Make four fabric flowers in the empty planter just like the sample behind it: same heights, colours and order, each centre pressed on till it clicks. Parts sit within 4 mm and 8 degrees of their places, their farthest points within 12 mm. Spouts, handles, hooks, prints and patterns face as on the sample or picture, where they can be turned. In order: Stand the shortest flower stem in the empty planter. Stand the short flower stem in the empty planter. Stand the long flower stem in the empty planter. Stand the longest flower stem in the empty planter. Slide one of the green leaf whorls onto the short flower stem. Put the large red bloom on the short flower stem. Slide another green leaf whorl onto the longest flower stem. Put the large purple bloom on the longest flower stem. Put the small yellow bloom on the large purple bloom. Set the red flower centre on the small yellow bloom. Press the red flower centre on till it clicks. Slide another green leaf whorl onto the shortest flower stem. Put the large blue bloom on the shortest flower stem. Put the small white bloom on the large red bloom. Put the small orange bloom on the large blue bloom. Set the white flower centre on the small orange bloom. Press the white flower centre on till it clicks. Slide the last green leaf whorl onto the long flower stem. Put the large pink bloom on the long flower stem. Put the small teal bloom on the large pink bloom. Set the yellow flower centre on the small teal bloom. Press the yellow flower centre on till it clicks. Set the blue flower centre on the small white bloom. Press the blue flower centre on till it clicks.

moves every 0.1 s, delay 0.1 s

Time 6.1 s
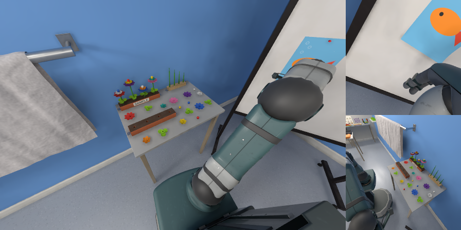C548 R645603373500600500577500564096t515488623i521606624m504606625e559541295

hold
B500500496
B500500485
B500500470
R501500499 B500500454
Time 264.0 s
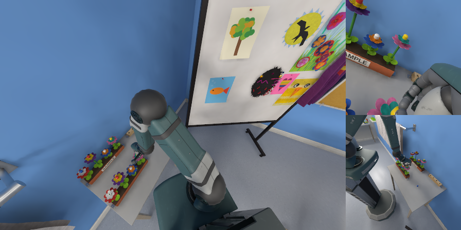C548 R436692331490599491431500572000t518537606i519552608m507544574e481555305

R500500500t500504500
R500501500t500504500
R500503500t501502499i501497498m500500499
R501506499m500500497
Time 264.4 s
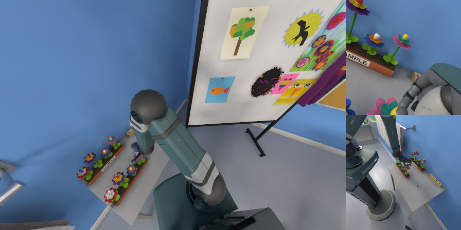C548 R436692331490599491431500572000t517540607i519552609m507544574e481555305

R502509499t501503498i501495497
R502513498t501512493i502487492m500500497
R503515498t503521487i504481486m500500497
R503516498t504523485i505479485m500500497
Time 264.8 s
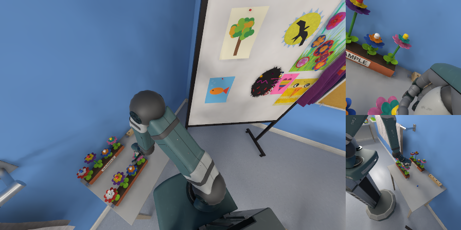C548 R435694331489599491431499572000t518540604i520551605m507544571e479557306

R502516498m500500497
R502516498m500500497
R501515499t504522486m500500497
R501511499t500498503i500501503m500499503
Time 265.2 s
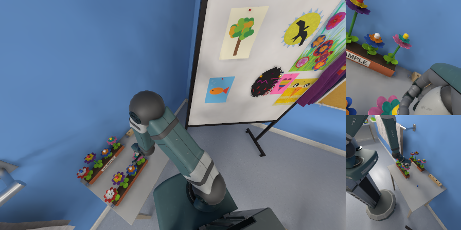C548 R435694331489599492431498572000t518540604i520551605m507544567e479557306

R500507500t500500503i500500503m499499508
R500503500
R500500500
R500499500t500502502
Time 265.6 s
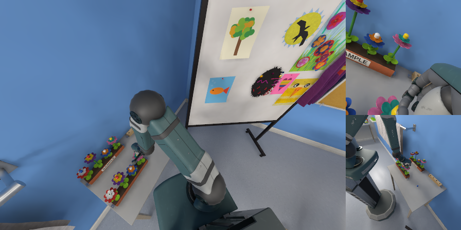C548 R436693331490599491431499572000t518540605i520551607m506543574e480556305

R500499500t500503501
Rt501507496i501492495m500500499
Rt502516489i503483488m500500497
Rt504523482i505477481
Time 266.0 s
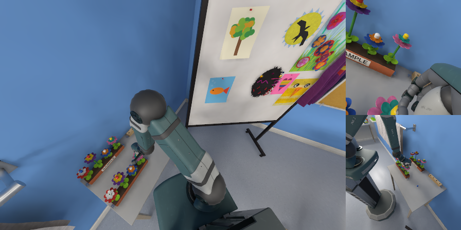C548 R436693331490599491431500572000t518541606i520552608m506543574e481555305

Ri504478481m500500497
Ri504480483m500500497
Rt504519487i504483486m500500497
hold
Rt503514490i503488490
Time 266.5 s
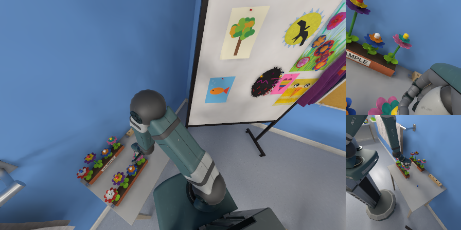C548 R436693331490599491431500572000t517542606i519550608m506543569e481556305

Rt502501497i500501496m500500502
Rt501488502i498514500m500501504
Rt501485501i498516500
Rt500487502i498513502m500500502
Rt499493500m500500502
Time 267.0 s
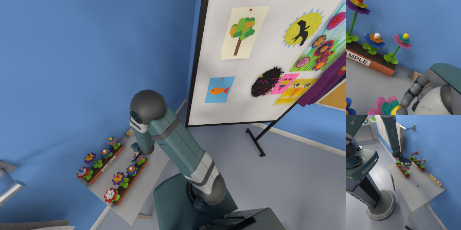C548 R436693331490599491431500572003t518534606i518561607m506544572e481556305

Rt500497500
Rt500499500m500500502
R500501500
R500502501
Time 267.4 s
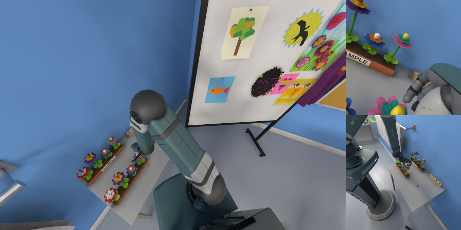C548 R436693331490599491431500572013t517527606i517567608m506544574e481556305

R500504501
R500506500
R500506500
R500504500
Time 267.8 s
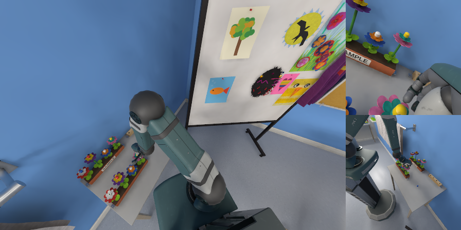C548 R436695331490599491431500572012t517528606i517567608m506543574e480557306

hold
hold
Rt500503500i500496499
Rt500505500i501494499
Ri501495500
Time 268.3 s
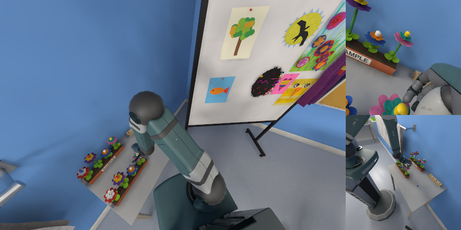C548 R436695331490599491431500572011t517529606i517566608m506543574e479558306

Ri500495500
Rt500501500i500498500
Rt500498499i500498499m500500499
Rt501501499i501497498m500500497
Rt501503498i501495497
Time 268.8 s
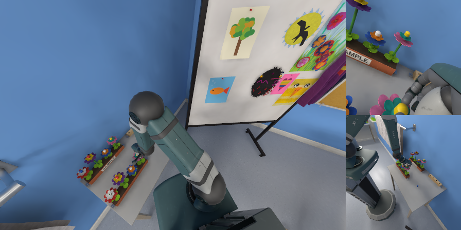C548 R436695331490599491431500572007t517531606i518561608m506543574e479558306

Ri501496498m500500497
Rt500505498i501495498m500500497
R501499500m500500497
R501498500t500505498i501494498m500500497
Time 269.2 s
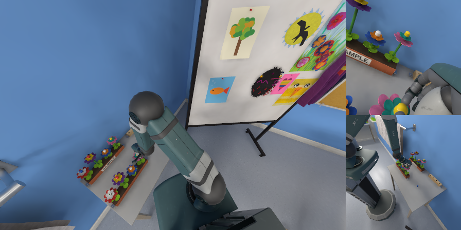C548 R436695331490599491431500572005t518532606i518561607m506544570e479558306

R501497500m500500497
Rm500500497
hold
Rm500500497
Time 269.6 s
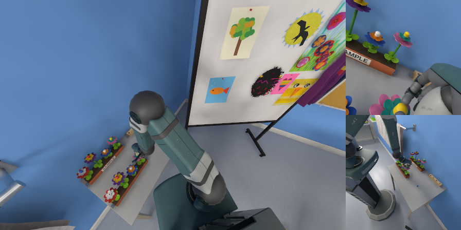C548 R436695331490599491431500572004t518532606i518561608m506544566e479557306

hold
hold
Rm500501498
hold
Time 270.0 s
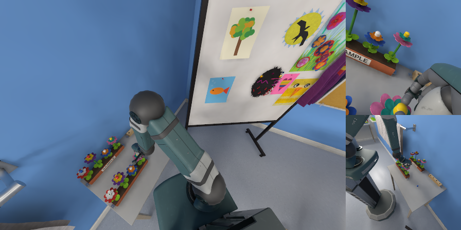C548 R436695331490599491431500572004t518533606i518561608m506544564e479557306

hold
hold
hold
R500501501
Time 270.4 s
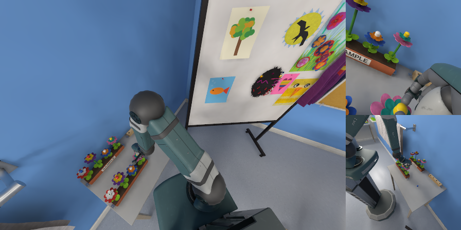C548 R436695331490599491431500572005t518533606i518561608m506545562e480557306

R501502501500501500500
R501502501
hold
hold
Rt500503499i501495498
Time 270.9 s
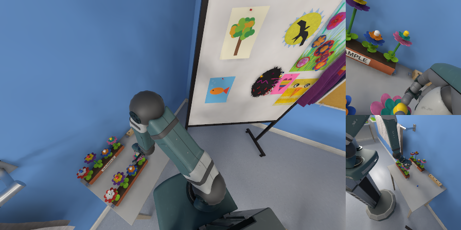C548 R436695331490599491432500573005t518533606i519561608m506545562e479558306

Rt500501499i500498499
R500500500t500499500i500501500
Rt500496501i500503500
Rt500494501i500505500
Rt499493501i499506499m500499505
Rt499497500i499504500m500498507
Rm500498508
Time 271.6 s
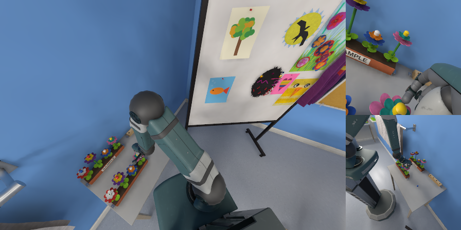C548 R436695331490599490432500573013t518527607i518566608m506544563e479558306

R500499500t500501499m500500506
R501494501m500501505
R502489502
R505491509500503500500
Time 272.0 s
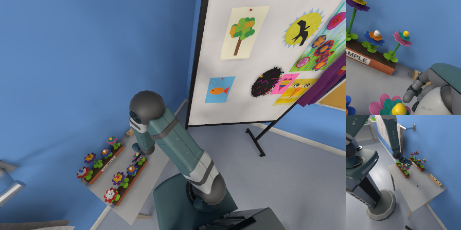C548 R436694331490599491432500573014t517526606i518568608m506543572e480557306

R509498519500505500500m500500501
R512512531500508500500
R515523539500510500500
R517531541500510500500
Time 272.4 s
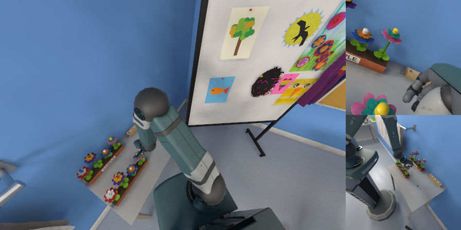C548 R439694338489599491437500577014t517526606i518568608m506543574e482557309

R517534542500510500500
R517537541500509500500
R516538541501509500500
R515539540501508500500
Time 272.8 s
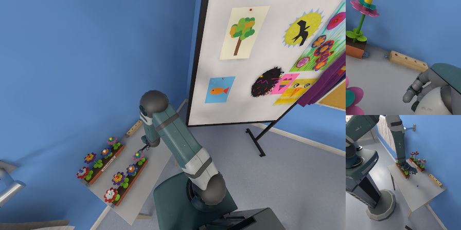C548 R445707354488599492448501585014t517526606i518568608m506543574e481569323

R514539539501508500500
R513539536500507500500
R511538532500506500500
R508531523501504500500
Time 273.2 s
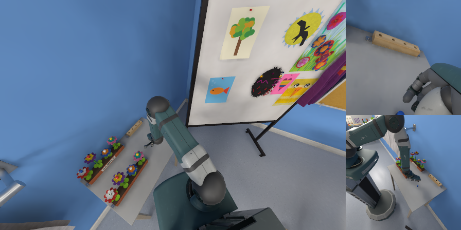C548 R450724370488599493458501591014t517526606i518568608m506543574e483585334

R505521513
R503510506501501500500
hold
hold
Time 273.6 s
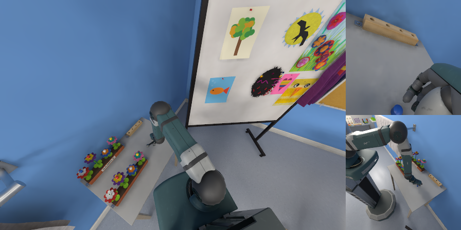C548 R452733376487599494461500592014t517526606i518568608m506543574e484595339

hold
R499504504
R498508508
R498511508500501500500
